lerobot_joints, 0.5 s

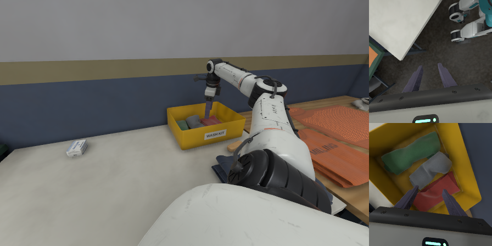R joints 28 99 -22 52 87 -89 -47, 280 -808 135, 9 -19 -98, 9 -98 20, 80. L joints 97 72 -58 118 108 -112 -39, 365 315 221, 15 -10 -98, -99 -1 -15, 51. Torso joints 284. Base. Head -66 29. Camera 107 -83 461, 36 -80 -48, -91 -41 0
{"right_j1.pos": 28.4, "right_j2.pos": 98.9, "right_j3.pos": -21.7, "right_j4.pos": 52.4, "right_j5.pos": 87.1, "right_j6.pos": -89.0, "right_j7.pos": -47.4, "right_grip.pos": 63, "left_j1.pos": 96.7, "left_j2.pos": 72.0, "left_j3.pos": -58.5, "left_j4.pos": 118.1, "left_j5.pos": 108.5, "left_j6.pos": -111.8, "left_j7.pos": -38.7, "left_grip.pos": 40, "t1.pos": 284.2, "forward.pos": 0.0, "left.pos": 0.0, "turn_left.pos": 0.0, "pan.pos": -65.9, "tilt.pos": 28.6}

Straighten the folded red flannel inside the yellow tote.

{"right_j1.pos": 24.1, "right_j2.pos": 95.5, "right_j3.pos": -13.2, "right_j4.pos": 52.0, "right_j5.pos": 82.9, "right_j6.pos": -94.3, "right_j7.pos": -25.3, "right_grip.pos": 69, "left_j1.pos": 96.7, "left_j2.pos": 72.0, "left_j3.pos": -58.5, "left_j4.pos": 118.1, "left_j5.pos": 108.5, "left_j6.pos": -111.8, "left_j7.pos": -38.7, "left_grip.pos": 40, "t1.pos": 284.2, "forward.pos": 0.0, "left.pos": 0.0, "turn_left.pos": 0.0, "pan.pos": -65.9, "tilt.pos": 28.6}
